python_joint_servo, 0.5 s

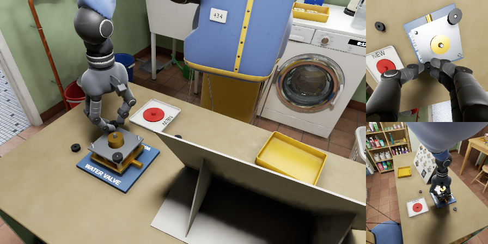R joints 135 31 -136 119 -56 24 -160, 674 -192 97, -1 0 -100, 86 -51 0, 13, tips 0 -18 176, 15 17 178, -15 19 178. Torso joints 580. Camera 1090 160 552, -71 -25 -66, -36 93 3
arm.servo_j([2.349, 0.544, -2.369, 2.073, -0.981, 0.415, -2.792])
arm.gripper.move(0.013)
arm.move_thumb(0.000, -0.018, 0.176)
arm.move_index(0.015, 0.017, 0.178)
arm.move_middle(-0.015, 0.019, 0.178)
torso.move(0.580)

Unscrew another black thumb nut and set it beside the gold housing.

arm.servo_j([2.346, 0.553, -2.355, 2.072, -0.999, 0.418, -2.823])
arm.gripper.move(0.000)
arm.move_thumb(0.000, -0.006, 0.172)
arm.move_index(0.015, 0.012, 0.176)
arm.move_middle(-0.015, 0.010, 0.175)
